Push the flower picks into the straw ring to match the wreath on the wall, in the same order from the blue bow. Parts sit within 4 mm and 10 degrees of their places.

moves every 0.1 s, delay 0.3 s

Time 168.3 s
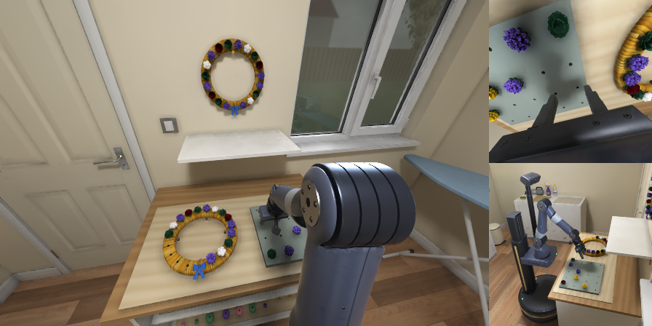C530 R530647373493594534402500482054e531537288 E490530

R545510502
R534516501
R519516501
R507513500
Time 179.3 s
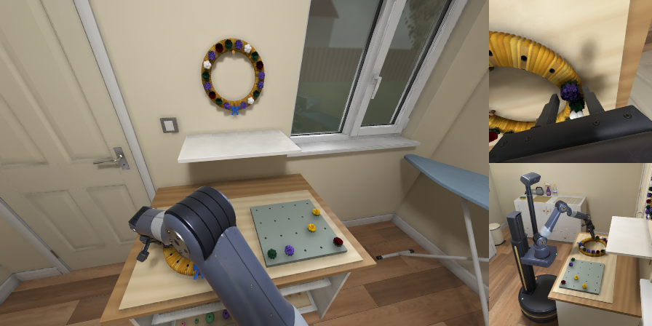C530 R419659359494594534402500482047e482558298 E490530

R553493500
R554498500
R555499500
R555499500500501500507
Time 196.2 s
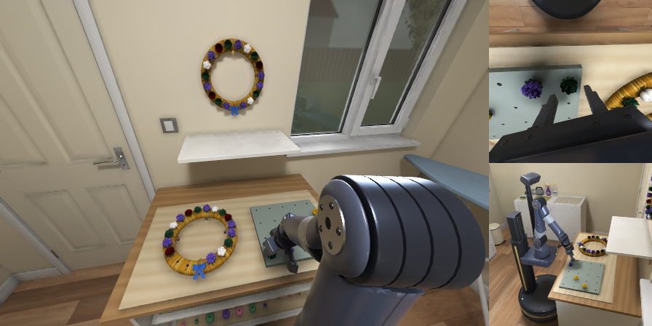C530 R528658348486594530410500456054e533535277 E490530

R501505500
R501502500
hold
R500500499500500500460
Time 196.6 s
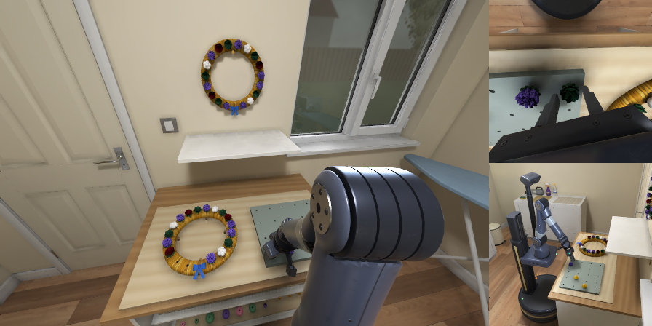C530 R527663347485594530410500456046e533536284 E490530

R500499499500500500460
R500499500500500500460
hold
hold
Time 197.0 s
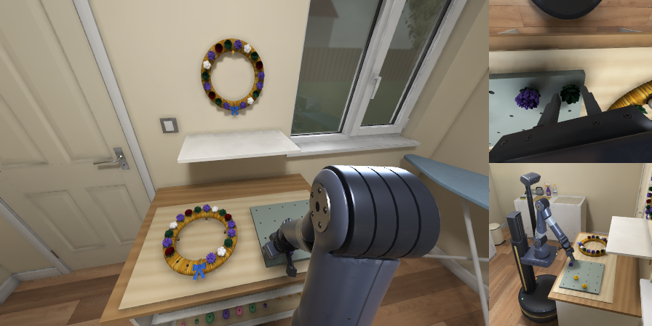C530 R528663347485594530410500456037e533537284 E490530

hold
R500494500
R500486500
R500474500500500501500
R497464499
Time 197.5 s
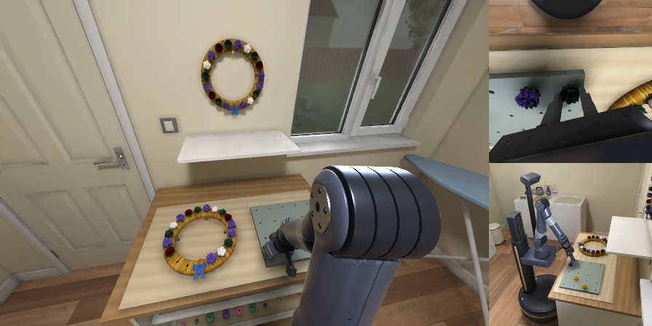C530 R527663347486594530410500456034e533536284 E490530

R486461498
R472465497
R459477497
R451490496
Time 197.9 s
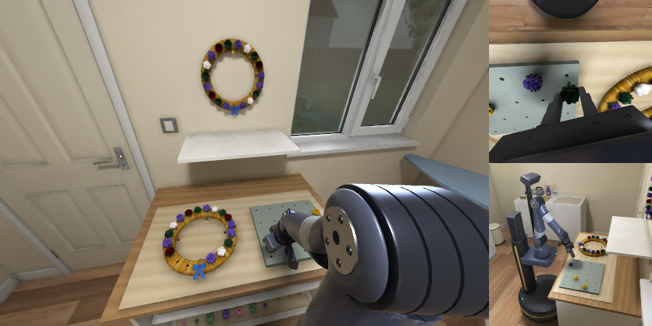C530 R526650347485594530410500457034e532535273 E490530

R448497496
R447500496
R447501496
R448500496
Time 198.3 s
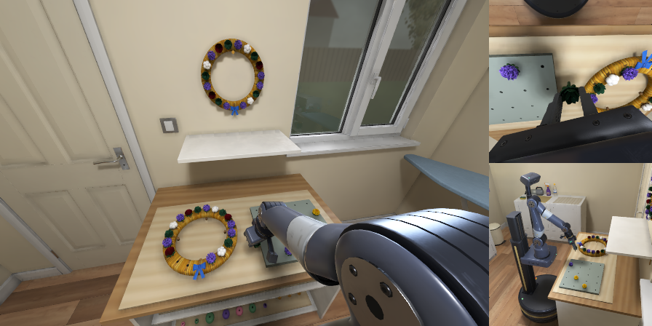C530 R508642346486594531410500457034e532534263 E490530

R447500496
R447501496500500500500
R448501496
R448500496
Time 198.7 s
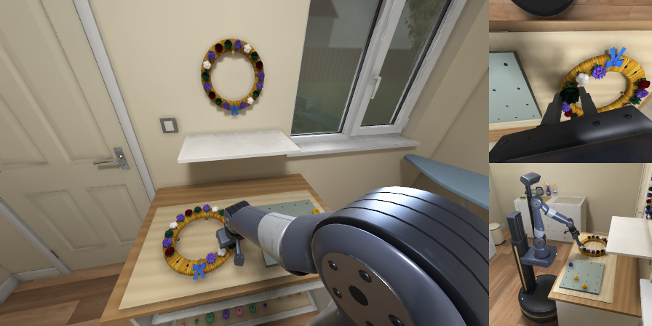C530 R485642345485594531410500457034e529534269 E490530

R448500496
R447501496
R448502496
R451503497
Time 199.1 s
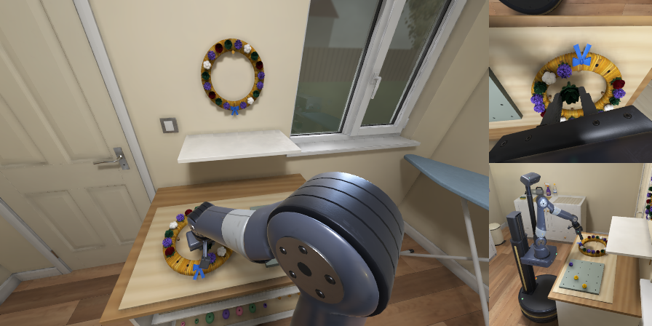C530 R462642343486594531410501457034e520536276 E490530

R460509497
R472515498
R485515499
R495511499
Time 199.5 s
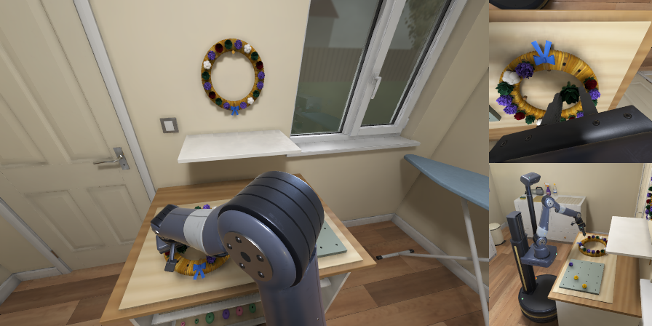C530 R440643342486594531410501457034e507539282 E490530

R500505499
hold
hold
hold
